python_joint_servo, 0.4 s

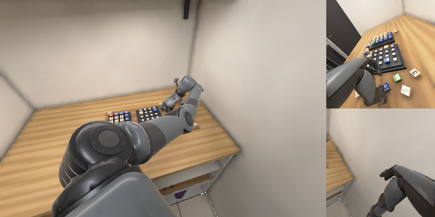R joints 95 68 -53 136 85 -98 89, 450 -55 408, 0 1 -100, 100 -1 0, 96, tips 17 -13 122, 29 106 123, 6 107 125, -18 107 121. L joints 59 12 65 34 -66 -110 149, 526 513 48, 3 18 -98, 100 -3 3, 15, tips 17 -24 107, 26 -68 109, 6 -44 72, -13 -40 65. Torso joints 665. Base. Head 50 42. Camera 105 63 607, 48 57 -67, 76 -65 0
right.servo_j([1.658, 1.186, -0.926, 2.367, 1.488, -1.712, 1.548])
right.gripper.move(0.096)
right.move_thumb(0.017, -0.013, 0.122)
right.move_index(0.029, 0.106, 0.123)
right.move_middle(0.006, 0.107, 0.125)
right.move_ring(-0.018, 0.107, 0.121)
left.servo_j([1.036, 0.213, 1.130, 0.594, -1.160, -1.920, 2.605])
left.gripper.move(0.015)
left.move_thumb(0.017, -0.024, 0.107)
left.move_index(0.026, -0.068, 0.109)
left.move_middle(0.006, -0.044, 0.072)
left.move_ring(-0.013, -0.040, 0.065)
torso.move(0.665)
base.move(0.000, 0.000, 0.000)
head.move(0.868, 0.730)

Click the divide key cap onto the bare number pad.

right.servo_j([1.657, 1.186, -0.926, 2.368, 1.488, -1.712, 1.549])
left.servo_j([1.049, 0.223, 1.130, 0.549, -1.152, -1.909, 2.661])
left.move_thumb(0.017, -0.024, 0.108)
left.move_middle(0.006, -0.044, 0.075)
left.move_ring(-0.013, -0.040, 0.066)
base.move(0.000, 0.000, 0.001)
